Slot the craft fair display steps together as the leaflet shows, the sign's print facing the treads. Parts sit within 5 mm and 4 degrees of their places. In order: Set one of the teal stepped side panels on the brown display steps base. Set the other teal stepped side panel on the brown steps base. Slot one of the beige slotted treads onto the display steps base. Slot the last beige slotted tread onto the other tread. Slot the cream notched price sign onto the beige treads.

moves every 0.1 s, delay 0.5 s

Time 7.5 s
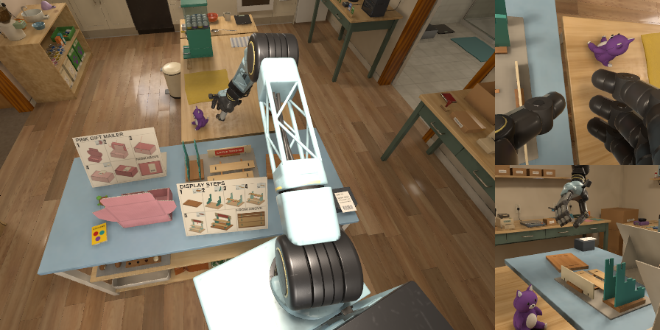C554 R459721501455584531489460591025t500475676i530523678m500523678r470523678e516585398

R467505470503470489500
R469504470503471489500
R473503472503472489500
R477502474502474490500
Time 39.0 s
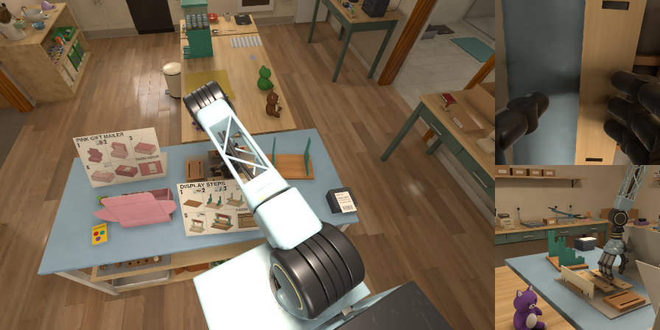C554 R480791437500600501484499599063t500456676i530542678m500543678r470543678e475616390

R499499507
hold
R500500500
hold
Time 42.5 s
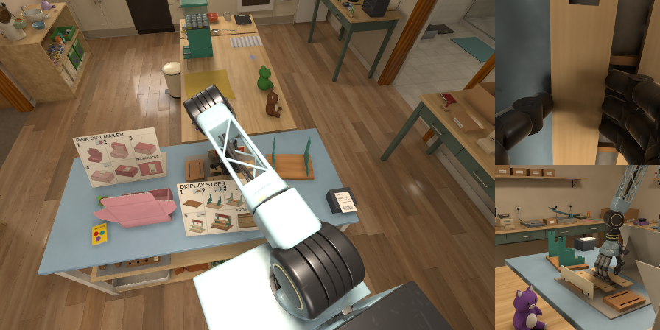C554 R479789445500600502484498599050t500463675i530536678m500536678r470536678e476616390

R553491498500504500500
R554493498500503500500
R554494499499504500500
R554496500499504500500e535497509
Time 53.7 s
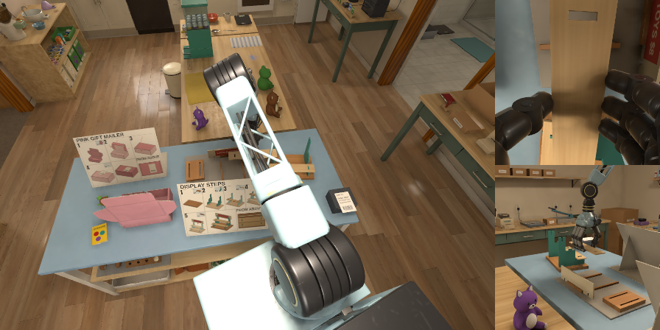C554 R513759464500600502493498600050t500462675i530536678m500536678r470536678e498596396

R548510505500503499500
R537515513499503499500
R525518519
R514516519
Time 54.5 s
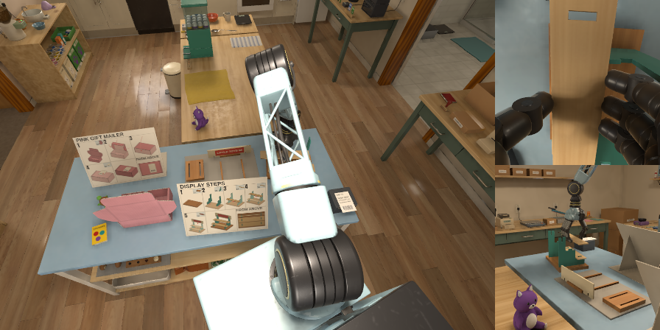C554 R554761465501600501501499600050t500463675i530536678m500536678r470536678e522602403

hold
hold
R507500503
R515502507501500500500
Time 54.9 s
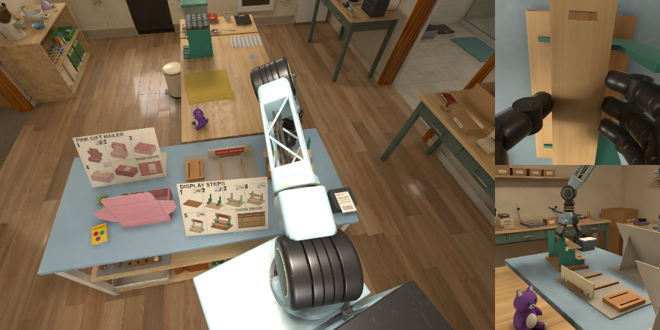C554 R557766470501600501501499600050t500462675i530536678m500536678r470536678e523607404

R518503508
R514503506501500501500
R508504503
R503505501
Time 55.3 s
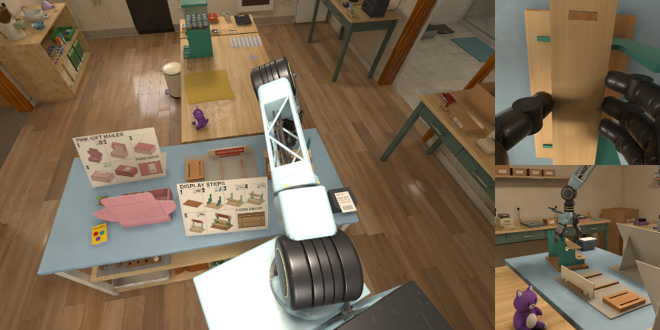C554 R557766470501600502501498600050t500462675i530536678m500536678r470536678e524607404

R501505501
R500504500
R500504500
R500505500
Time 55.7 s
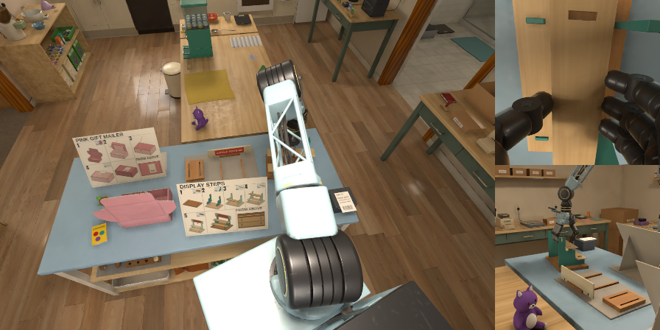C554 R564767473500600503501497600050t500462675i530536678m500536678r470536678e529610405

R500506500
R500508500
hold
hold
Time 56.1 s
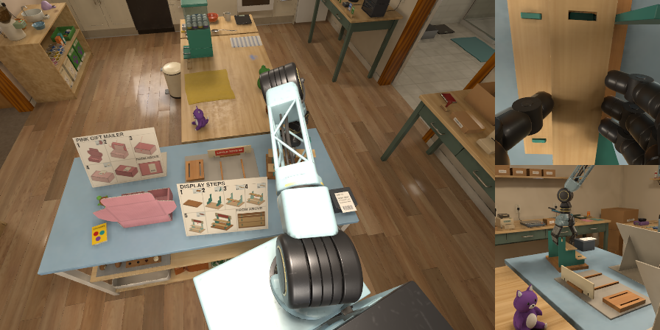C554 R564769474500600503501497600050t500462675i530536678m500536678r470536678e530612405

hold
Rt500517496i500490498m500490498r500491498
Rt500506499i500497500m500497500r500497500
R500501500t500499500i500501500m500501500r500501500
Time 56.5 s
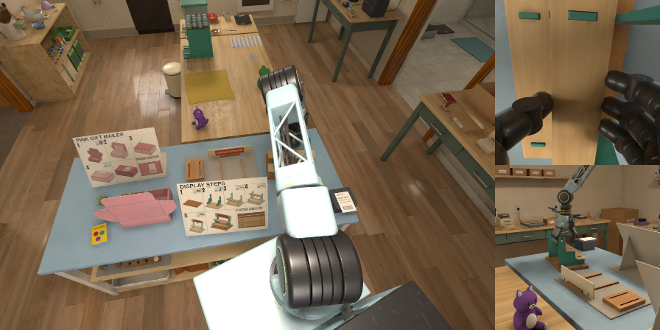C554 R564772474500600503501497600050t500462675i530536678m500536678r470536678e530614405

hold
Ri500501500m500501500r500501500
Rt500499500i500501500m500501500r500501500
Rt500497500i500503500m500503500r500503500
Rt500496500i500504500m500504500r500504500
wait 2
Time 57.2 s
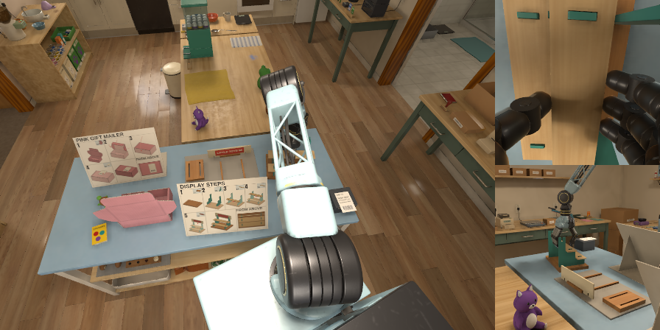C554 R564772474500600503501497600054t500460675i530538678m500537678r470537678e530614406

hold
hold
R500490500
R500480500t500501500i500498500m500498500r500499500e494484498
R500467500t500505500i500495500m500495500r500495500
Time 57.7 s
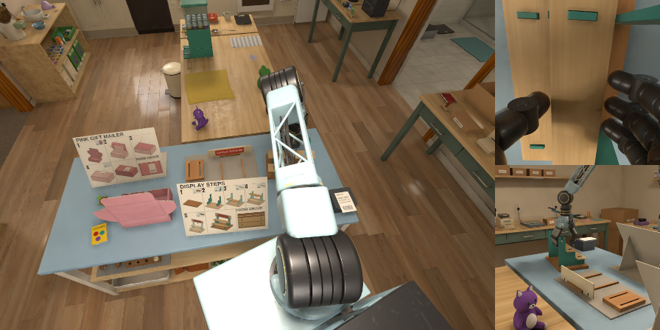C554 R564772474500600503501497600061t500457675i530541678m500541678r470541678e530614406

R498459500t500508500i500492500m500492500r500492500
R494452501t500511500i500490500m500490500r500489500
R487452501t500511500i500488500m500489500r500488500
R473461504500499500500t500511500i500489500m500490500r500490500
R459474507500498500500t500504499i500498499m500497499r500498499e468483491
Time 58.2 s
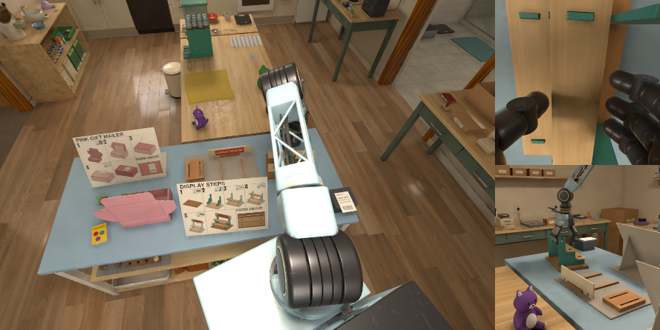C554 R564766474500600503501497600060t500457675i530541678m500541678r470541678e529608405

R450489508500497500500t500499500i500499500m500499500r500499500
R447500509500497500500t500501500i500498500m500498500r500498500
R448508508500497499500i500499500m500499500r500500501
R449512508500497500500t500511498i500495499m500495499r500496499
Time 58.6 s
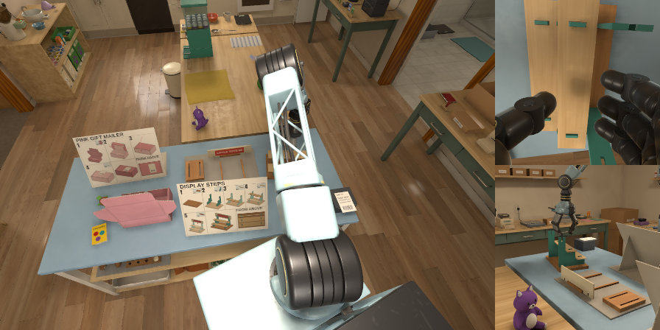C554 R560746474500600504501496600038t500468675i530529678m500529678r470528678e523591401

R449514509501497500500t500501500i500499500m500498500r500498500
R450517508501497500500t500501500m500500501r500499500
R450519508501497500500t500506498i500496499m500496499r500495499
R451519508501498500500t500499501i500500501m500500501r500500501e473525496
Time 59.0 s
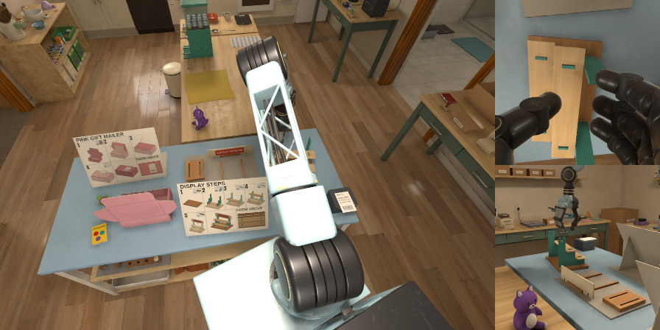C554 R539742478500600505497495600031t500471675i530525678m500526678r470525678e509592399

R451519508502498501500t500501500i500499500m500498500r500499500e474526496
R451520507502497501500t500497502i500502501m500502501r500502501
R452521508502497500500m500501500r500501500
R452521508501498500500
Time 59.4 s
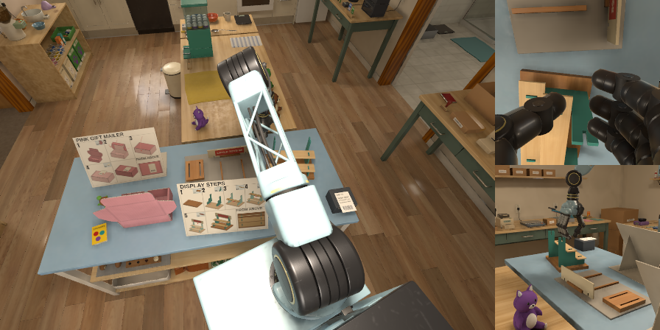C554 R516749481500600505493495600026t500475675i530523678m500524678r470524678e497601397

R452520508501498501500
R455519507502497501500
R460519506
R466518505501498500500
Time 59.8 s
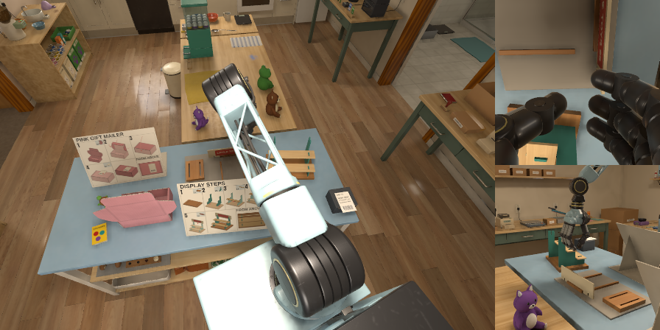C554 R495758485499600506489494599024t500475675i530523678m500523678r470523678e486613395

R475515504
R485511503
R494506501
R499502501501500501500
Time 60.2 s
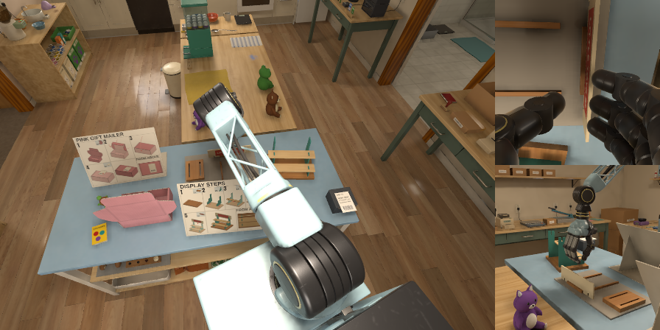C554 R475767488499600507485492599026t500474676i530523678m500523678r470523678e480627393

hold
hold
R500505503t500502500i500498500m500498500r500498500
R499512506t500505500i500495500m500495500r500495500
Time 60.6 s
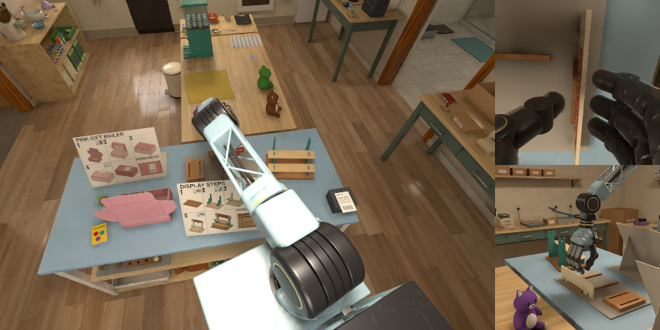C554 R465773489499600508484492598026t500474676i530523678m500523678r470523678e479636392

R499519505t500506498i500497499m500497499r500497499
R499521502t500501500i500499500m500499500r500499500
R500519500t500501500i500499500m500499500r500499500
R500514500t500507498i500496499m500496499r500497499
